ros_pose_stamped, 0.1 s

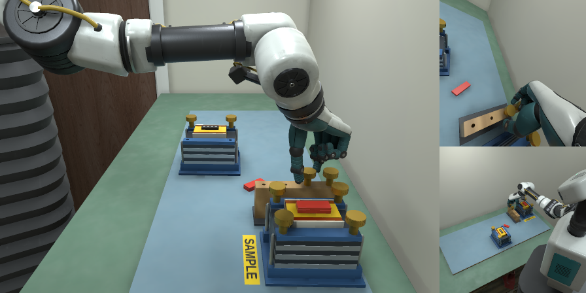R 505 -562 109, 0 0 -100, 97 26 0, 22, tips 15 21 125, 15 73 125, 7 44 74, -10 40 66, -22 39 60. Base. Camera 120 -961 398, 43 80 -41, 88 -47 -1
pose: {position: {x: 0.5045, y: -0.5620, z: 0.1093}, orientation: {x: -0.610, y: -0.793, z: 0.001, w: 0.000}}
gripper: {position: 0.0222}
thumb: {thumb_x: 0.0148, thumb_y: 0.0209, thumb_z: 0.1246}
index: {index_x: 0.0150, index_y: 0.0725, index_z: 0.1255}
middle: {middle_x: 0.0066, middle_y: 0.0437, middle_z: 0.0739}
ring: {ring_x: -0.0099, ring_y: 0.0401, ring_z: 0.0658}
little: {little_x: -0.0217, little_y: 0.0390, little_z: 0.0596}
base: {forward: 0.0000, left: 0.0000, turn_left: 0.000}

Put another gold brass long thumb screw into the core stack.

pose: {position: {x: 0.5044, y: -0.5619, z: 0.1094}, orientation: {x: -0.610, y: -0.793, z: 0.001, w: 0.000}}
gripper: {position: 0.0170}
thumb: {thumb_x: 0.0148, thumb_y: 0.0279, thumb_z: 0.1246}
index: {index_x: 0.0150, index_y: 0.0665, index_z: 0.1255}
middle: {middle_x: 0.0065, middle_y: 0.0437, middle_z: 0.0740}
little: {little_x: -0.0216, little_y: 0.0390, little_z: 0.0597}
base: {forward: -0.0001, left: -0.0001, turn_left: 0.000}
